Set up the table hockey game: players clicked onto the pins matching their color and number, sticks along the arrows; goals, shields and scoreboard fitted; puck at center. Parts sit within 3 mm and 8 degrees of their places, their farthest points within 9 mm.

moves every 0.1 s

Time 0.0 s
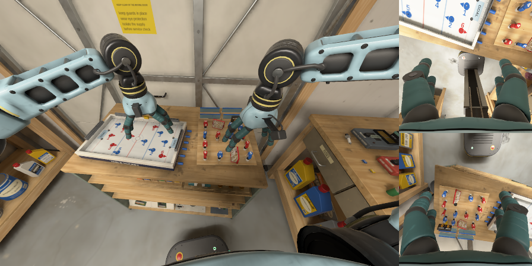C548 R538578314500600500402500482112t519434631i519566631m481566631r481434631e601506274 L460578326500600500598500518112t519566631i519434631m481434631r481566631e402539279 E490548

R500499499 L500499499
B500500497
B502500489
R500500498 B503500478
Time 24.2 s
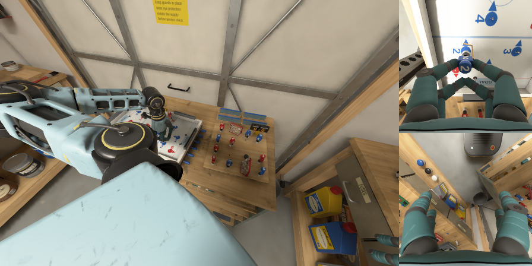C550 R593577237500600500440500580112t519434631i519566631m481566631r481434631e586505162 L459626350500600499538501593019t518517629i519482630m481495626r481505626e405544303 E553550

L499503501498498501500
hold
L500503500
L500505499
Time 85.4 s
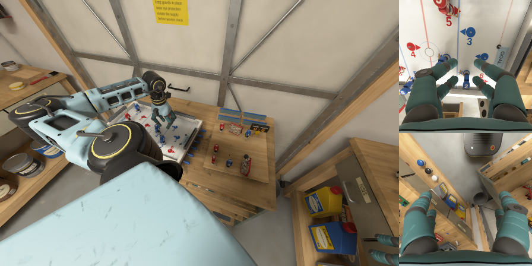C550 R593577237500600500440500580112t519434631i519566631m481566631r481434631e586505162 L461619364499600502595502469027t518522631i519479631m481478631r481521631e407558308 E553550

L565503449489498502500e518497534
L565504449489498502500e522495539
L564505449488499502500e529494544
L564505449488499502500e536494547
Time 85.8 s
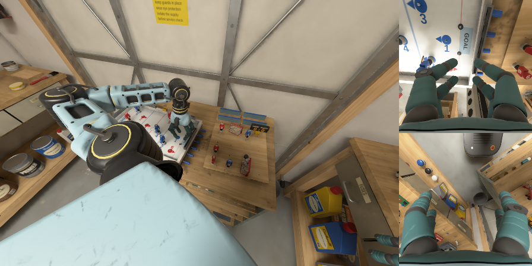C550 R593577237500600500440500580112t519434631i519566631m481566631r481434631e586505162 L483620347495599489596501471027t518522631i519479631m481478631r481521631e414557321 E553550

L564506449488498502500
L564506449489498502500
L562507449489498502500
L559508451490498501500
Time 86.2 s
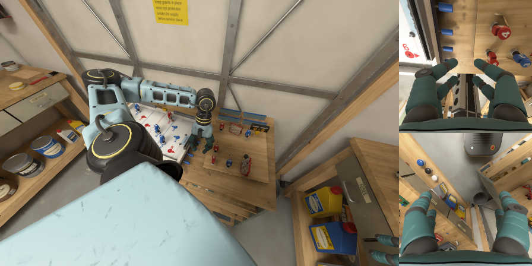C550 R593577237500600500440500580112t519434631i519566631m481566631r481434631e585505162 L504622331492597477596501472027t518522631i519479631m481478631r481521631e431553338 E553550

L548509460491498501500
L536508470493499500500
L520506482
hold
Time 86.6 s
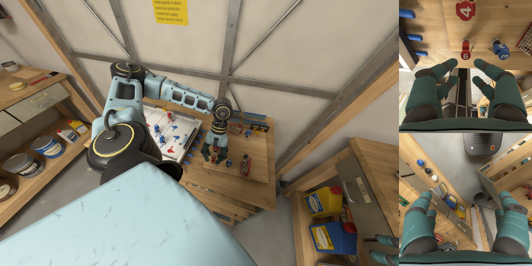C550 R593577236500600500440500580112t519434631i519566631m481566631r481434631e585505162 L516625322491595471596500473027t518522631i519479631m481478631r481521631e446552346 E553550

hold
hold
hold
hold
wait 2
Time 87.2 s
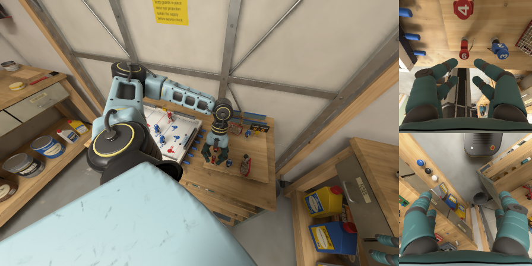C550 R593577236500600500440500580112t519434631i519566631m481566631r481434631e585505162 L516625321492595470596500473027t518522631i519479631m481478631r481521631e447552346 E553550

hold
L499500500
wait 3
L499512499500500501500e507499503
L498523500e508500503
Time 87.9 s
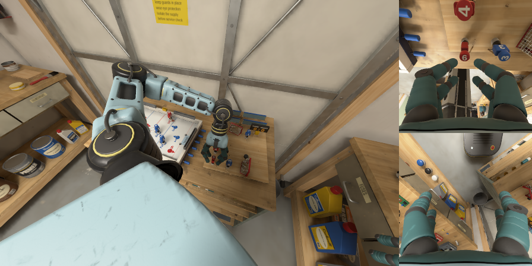C550 R593577236500600500440500580112t519434631i519566631m481566631r481434631e585505162 L516626321492595470596500473027t518522631i519479631m481478631r481521631e447552346 E553550

L498527500
L498523500
L499513499
L499506499
